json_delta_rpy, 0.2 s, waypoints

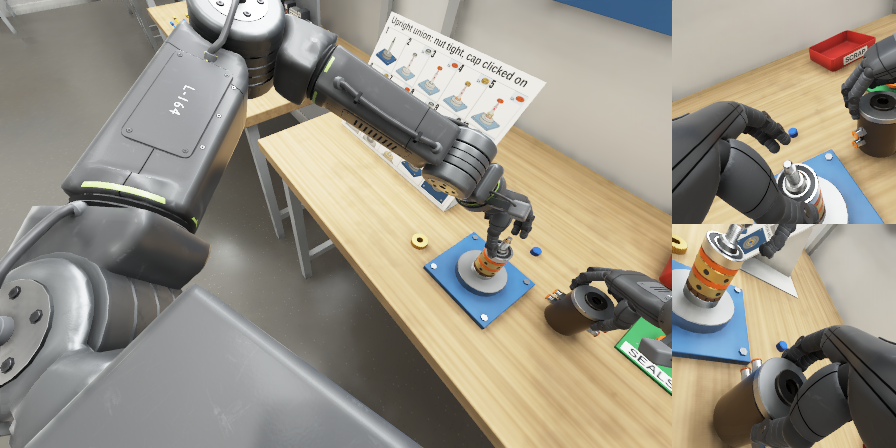R 480 -208 79, 7 5 -100, 86 51 9, 49, tips 13 8 105, 21 70 105, 5 70 105, -8 36 47, -19 35 42. L 488 -55 129, -16 -39 -91, -92 39 0, 58, tips 13 -4 104, 20 -74 105, 5 -75 105, -9 -33 55, -18 -33 50. Base. Camera 117 38 529, 50 33 -80, 54 -84 0

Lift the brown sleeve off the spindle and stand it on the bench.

{"right": {"position": {"x": 0.0, "y": 0.8, "z": -11.8}, "rotation": {"roll": 0.0, "pitch": -0.1, "yaw": -0.1}, "grip": 0.46, "thumb": {"thumb_x": 0.0, "thumb_y": -1.0, "thumb_z": 0.0}, "index": {"index_x": 0.0, "index_y": 1.0, "index_z": 0.0}, "middle": {"middle_x": 0.0, "middle_y": 1.0, "middle_z": 0.0}, "ring": {"ring_x": -0.1, "ring_y": -1.0, "ring_z": 0.7}, "little": {"little_x": 0.3, "little_y": 0.0, "little_z": 0.4}}, "left": {"position": {"x": -0.6, "y": 0.6, "z": 0.9}, "rotation": {"roll": -0.1, "pitch": 0.0, "yaw": 0.0}, "grip": 0.71, "thumb": {"thumb_x": 0.0, "thumb_y": 0.3, "thumb_z": 0.0}, "index": {"index_x": 0.0, "index_y": -0.7, "index_z": 0.0}, "middle": {"middle_x": 0.0, "middle_y": -0.2, "middle_z": 0.0}, "little": {"little_x": -0.3, "little_y": 0.2, "little_z": 0.5}}, "base": {"forward": 0.3, "left": -0.2, "turn_left": 0.0}}
